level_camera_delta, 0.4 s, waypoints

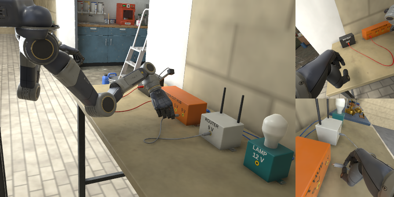R 136 468 1138, 39 92 10, 27 -1 -96, 0, tips 17 36 107, 19 54 108, 7 44 67, -10 41 59, -21 40 53. L -356 346 1469, 34 92 -20, -84 21 -50, 5, tips 18 -32 106, 18 -62 108, 6 -43 74, -10 -40 66, -21 -39 59. Base. Camera 499, 2 32 95, 100 -7 0

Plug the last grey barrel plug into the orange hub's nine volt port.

R512500506499501501500t501504498i500497499m500500500r500500500l500501499 L500500500500500500501t500500500i500499500m500500500r500500500l500500500 B500500500
